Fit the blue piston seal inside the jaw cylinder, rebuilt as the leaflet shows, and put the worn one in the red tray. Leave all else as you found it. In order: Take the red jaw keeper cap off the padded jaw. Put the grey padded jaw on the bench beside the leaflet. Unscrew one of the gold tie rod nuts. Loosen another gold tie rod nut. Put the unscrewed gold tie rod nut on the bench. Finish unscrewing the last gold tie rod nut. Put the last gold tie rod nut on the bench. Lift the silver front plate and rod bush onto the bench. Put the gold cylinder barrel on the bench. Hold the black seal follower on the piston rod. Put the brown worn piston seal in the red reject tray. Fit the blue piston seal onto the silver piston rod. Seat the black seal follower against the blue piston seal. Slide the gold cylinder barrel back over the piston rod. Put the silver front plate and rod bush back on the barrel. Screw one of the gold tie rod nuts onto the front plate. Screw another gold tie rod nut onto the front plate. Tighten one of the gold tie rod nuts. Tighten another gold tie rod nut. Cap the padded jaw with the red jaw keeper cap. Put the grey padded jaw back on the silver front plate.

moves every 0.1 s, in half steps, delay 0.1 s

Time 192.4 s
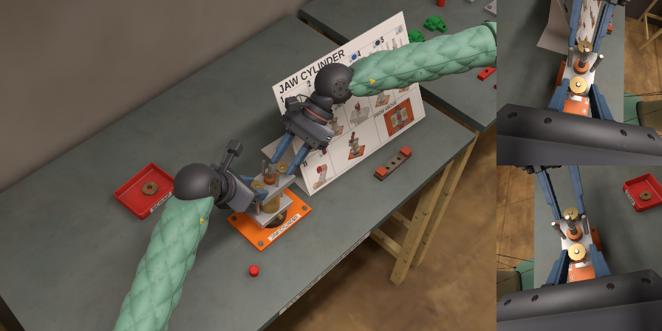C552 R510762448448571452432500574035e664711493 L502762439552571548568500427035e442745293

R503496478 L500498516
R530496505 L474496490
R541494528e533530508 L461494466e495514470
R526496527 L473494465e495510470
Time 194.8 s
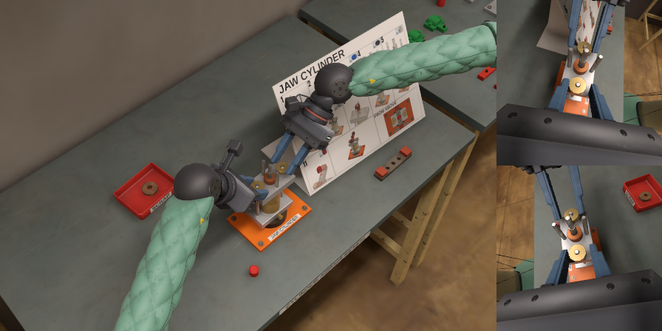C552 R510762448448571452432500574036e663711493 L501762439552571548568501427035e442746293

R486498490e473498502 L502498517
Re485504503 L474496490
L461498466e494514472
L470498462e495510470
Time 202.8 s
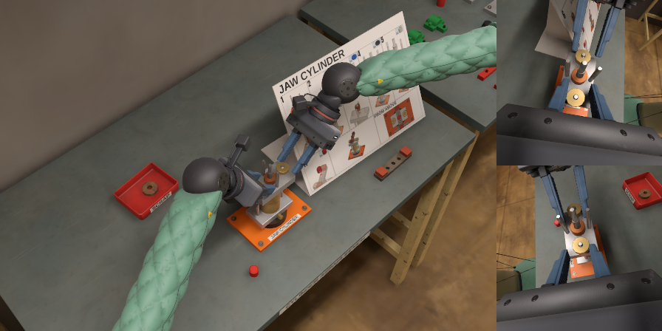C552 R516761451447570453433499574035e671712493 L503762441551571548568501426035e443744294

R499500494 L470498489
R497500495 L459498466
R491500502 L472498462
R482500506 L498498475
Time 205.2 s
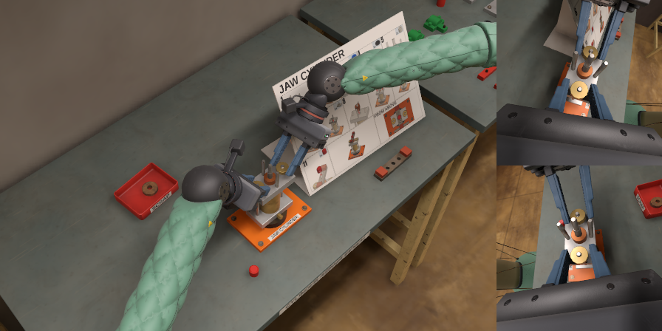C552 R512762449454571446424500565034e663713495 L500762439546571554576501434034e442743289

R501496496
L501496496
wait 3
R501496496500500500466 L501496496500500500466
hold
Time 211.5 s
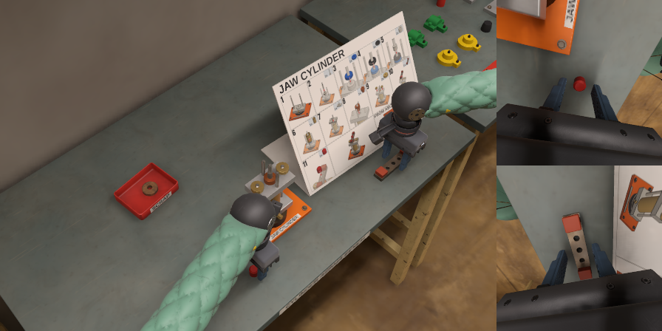C552 R585797481500600500432500574043e711733486 L496797407500600500567500426044e445730292

L501502496
hold
hold
R500496498500500500460 L500498498500500500460
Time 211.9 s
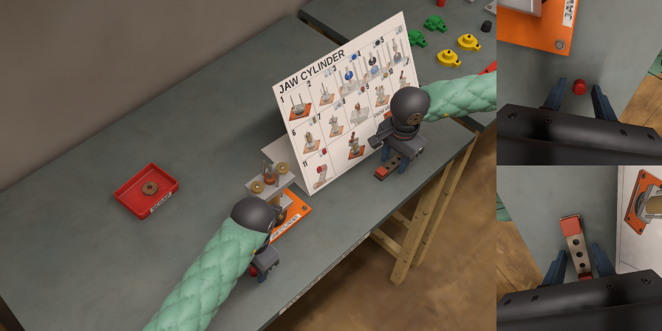C552 R586800481500600500433500574043e711734486 L496799406500600500567500426044e445731292

R500496498500500500460 L500498498500500500460
R500496498500500500460 L500498498500500500460
R500496498500500500460 L500498498500500500460
R500496498500500500474 L500498498500500500479
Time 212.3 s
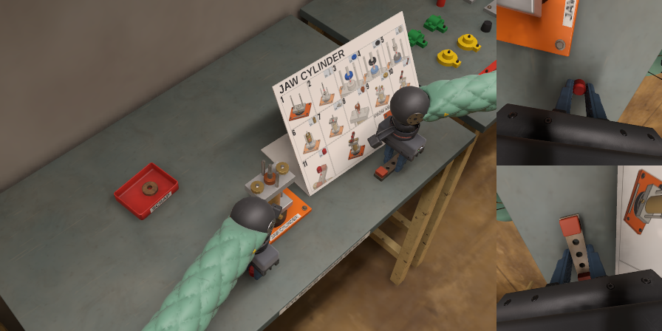C552 R585800481500600500433500574025e711734486 L496799407500600500567500426021e445731292

hold
R501494496 L501494496
R501476496 L501476496
R500454498502498500500 L500456498502502500500
R501424496502492500500e497476497 L494436499502512500500
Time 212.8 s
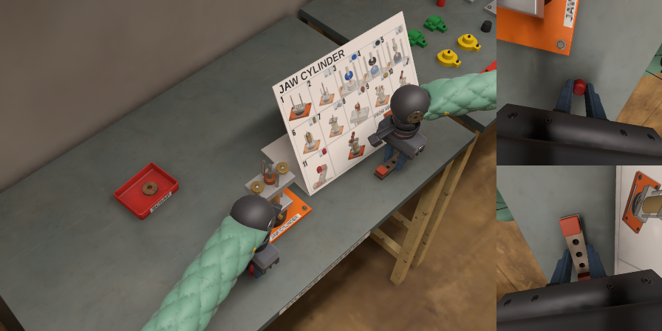C552 R585796481500600500433500574025e712732486 L496795407499600500567501426021e446729291

R501404496500484500500e493472496 L488430499500524500500
R500392498500474500500e489462493 L485438503500532500500
R500388498500468500500e487458493 L482450506498536500500
R499390496500466500500e485456492 L482456506500538500500
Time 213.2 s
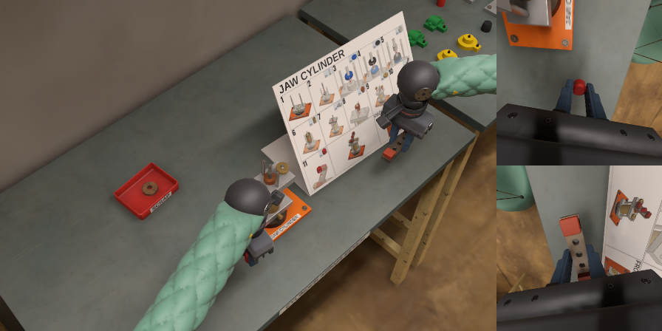C552 R586775481499600501421499561025e712727484 L493782408500600500549500413021e446725290

R499390496500464498500e483450492 L482456506500538500500
R494396492500464498500e477446492 L483458504500538500500
R484404488500464500500 L483456504500538500500
R469420482500464500500 L483458504500536500500
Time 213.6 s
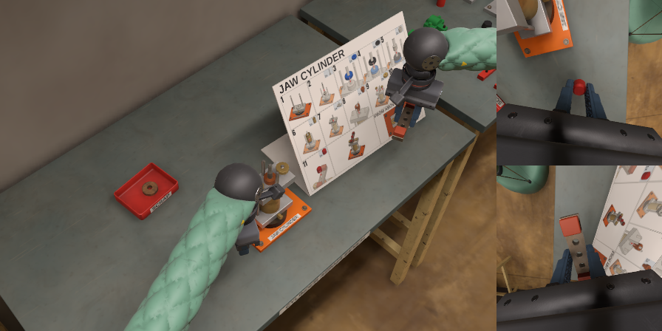C552 R584755480500600500409500541025e710720483 L490774409500600500526500403021e447724290

R454434477500464500500 L483458504500536502500
R439450469500464500500 L482456506500538500500
R429466462500464500500 L483458504500538500500e503496513
R416480457500464500500 L482458506500538500500e505492514
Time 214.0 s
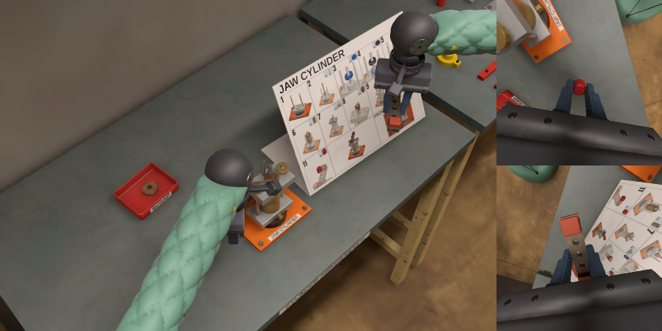C552 R571743474500600500401500511025e697702480 L485765411500600500494500400021e447723291

R408490453500464502500 L485456505500536500500
R405494451500464502500e396452504 L485456505500536500500
R405494451500464502500e390458503 L485456505501538502500
R406494453501466502500e391464499 L483456504501538502500
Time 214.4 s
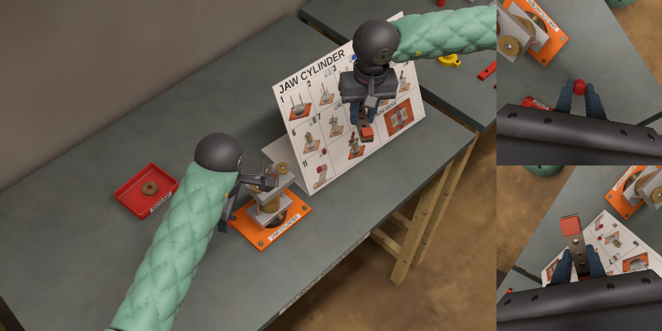C552 R551742465501600500401501484025e676690480 L481756413499600500466500406021e448721292

R404494453501466502500e388468496 L483456504500538500500
R405494451500466500500e386474495 L483456504500536500500
R407494451500466500500 L485458505500536500500
R404494453500464502500 L485458505500536500500
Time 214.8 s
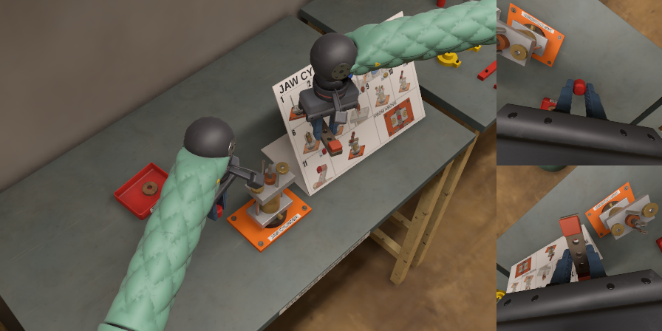C552 R530741455501600500409501459025e654683478 L477747414500600500442500419021e449720294

R404494453500464502500 L486460505500534500500e509482514
R416496457500468502500 L489470502500524500500e510474509
R427498460500472502500 L494478501500516502500e509480506
R445510471502480500500 L498488500500510502500e504492507
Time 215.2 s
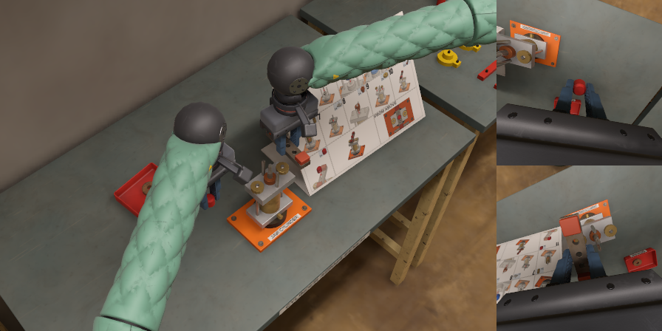C552 R513741447500600500420500440025e639681476 L475741416500600500428500431021e451716295

R465524481502488500500 L500496498
R483528492500494502500
R495526497
R502514499
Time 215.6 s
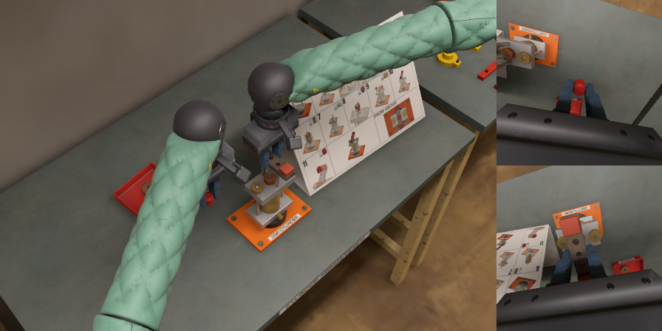C552 R506748444500600500426500433025e629682475 L474741416499600500426499433021e451713295

R502502499
hold
hold
hold
R500496500
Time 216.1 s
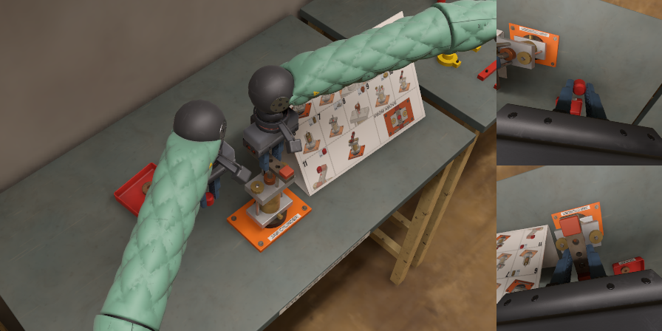C552 R506748444500600500426500433025e629682475 L474741416499600500426499433021e451713295

R502498500
R502502500
R502506499
R500508498
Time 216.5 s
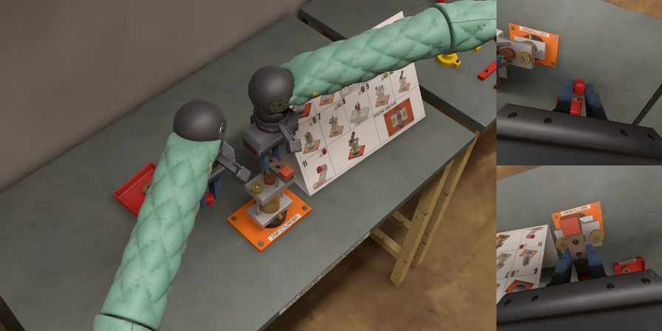C552 R506749444500600500426500433025e629682476 L474741416499600500426499433021e451713295

R500506498
R501506496
R501506496
R502508499e482518508
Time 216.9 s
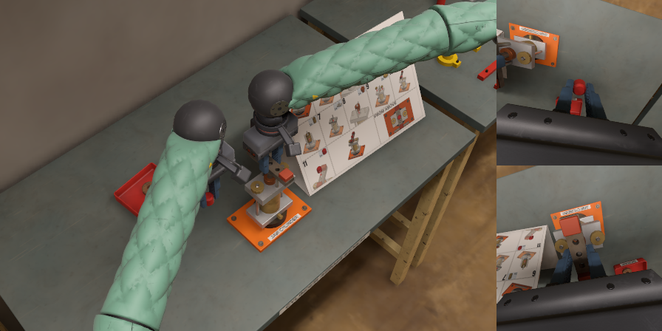C552 R506752444500600500426500433025e628683476 L474741416499600500426499433021e451713295

R502506499
R500508498
R501506496
R501506496
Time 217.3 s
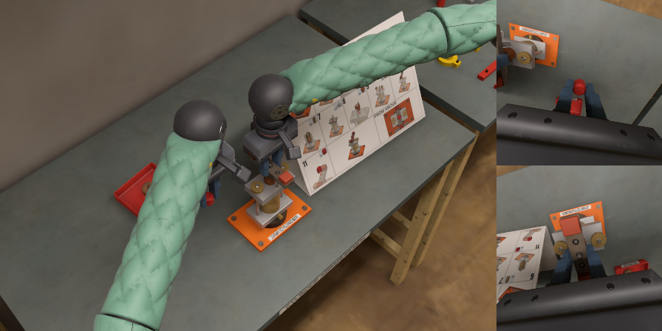C552 R506755444500600500426500433025e628685477 L475741416499600500426499433021e451714295

R500504498
hold
hold
R500496498
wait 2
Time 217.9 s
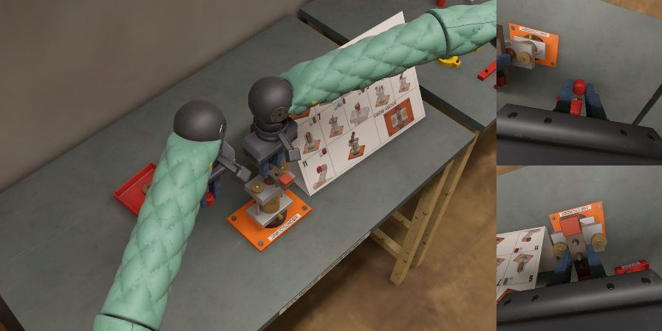C552 R506756444500600500426500433025e628685477 L474741416499600500426499433021e451714295

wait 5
R500498498500500500519
hold
hold
hold
R503492497
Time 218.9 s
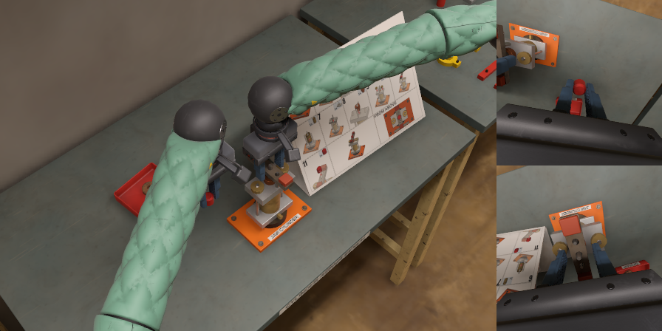C552 R506756444500600500426500433044e628685477 L475741416499600500426499433021e451714295

R503476497
R502456499
R506442501
R512436503 L504496501
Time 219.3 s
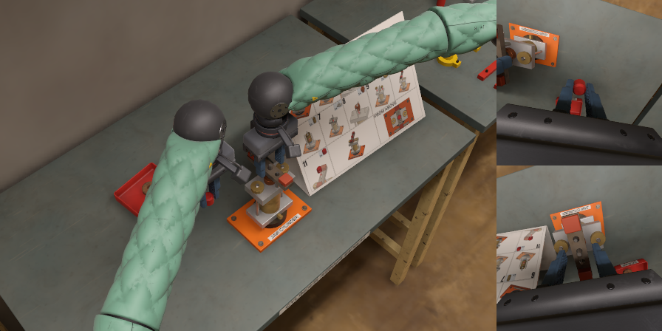C552 R506751444500600500426500433044e628684476 L475741416499600500426499433021e451714295

R525450514 L518496512
R541466526e528512513 L534498529
R562482542e548522524 L556500550
R578486553e565526528 L573500567
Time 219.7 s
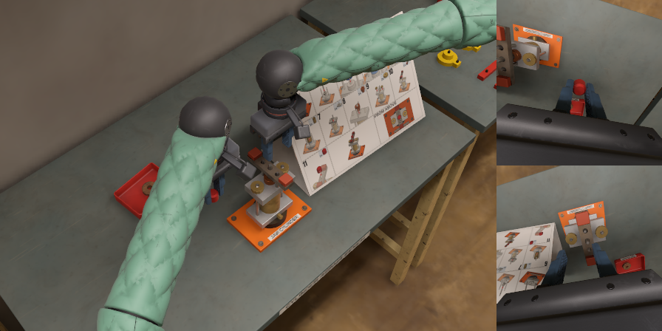C552 R511741447500600500426500433044e635682476 L478741418499600500426499433021e452713299

R588486560e576530526 L579498572
R591486559e576534524 L580498570
R587486556e573534521 L573498563
R584484555e572536519 L565502555502500499500
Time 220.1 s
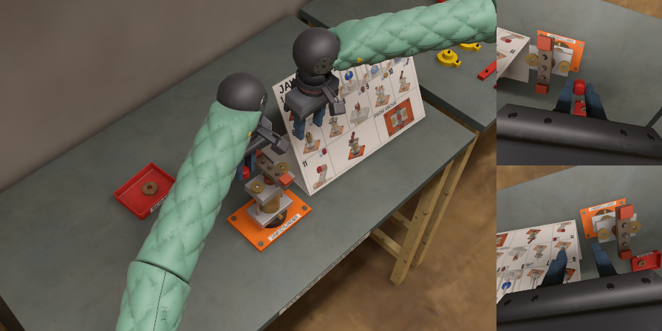C552 R529739460499600500426499433044e654688481 L494741434499600499426499433021e458710315

R582486554e570538517 L548512540
R577488549e562538515 L531520526
R557490536e543530510 L514526511
R540490524e525522508 L506526501
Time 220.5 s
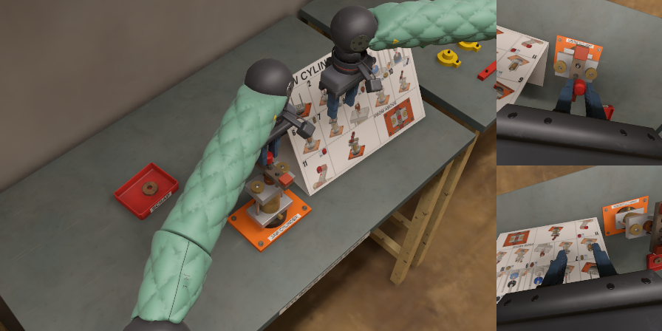C552 R548736473499600500426499433044e675696484 L505744444499600500426500433021e463710327

R519494509 L501514496
L499502496
hold
hold
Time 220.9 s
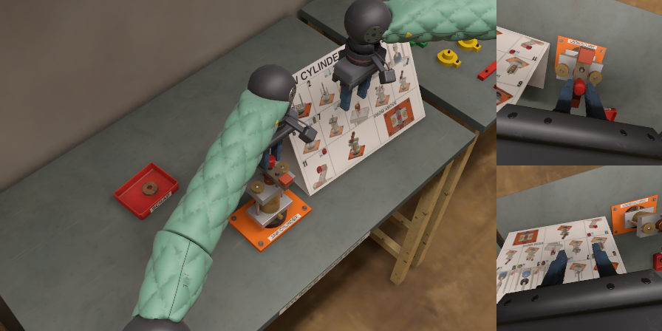C552 R552736475500600500426500433044e677698484 L506748444500600500426500433021e462711327

hold
hold
L500498498
L500500498
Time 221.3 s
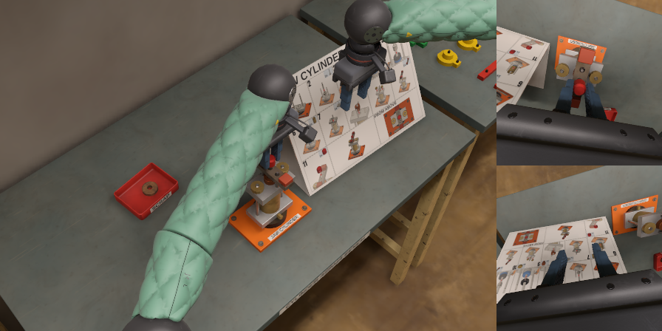C552 R552736476500600500426500433044e677698484 L506748444500600500426500433021e462711327

L501506496
L501512496
L501514496
L500512498
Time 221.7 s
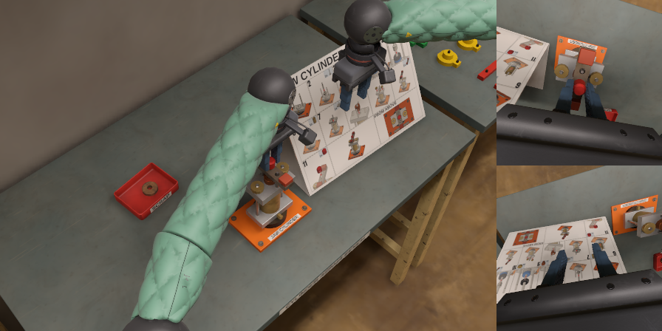C552 R552736476500600500426500433044e677698484 L506750444500600500426500433021e462713327

L500514498
L501514496
hold
hold
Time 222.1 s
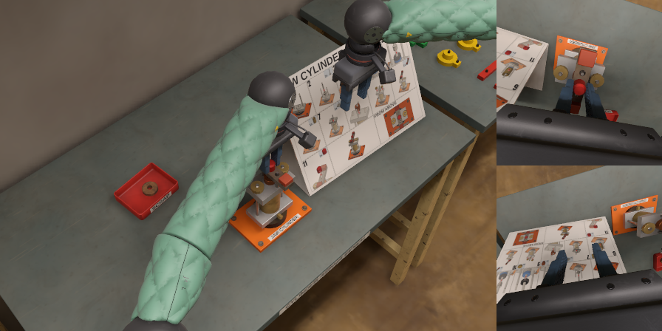C552 R552736475500600500426500433044e677698484 L506752444499600501426500433021e461714327

hold
L500498498500500500500
hold
hold
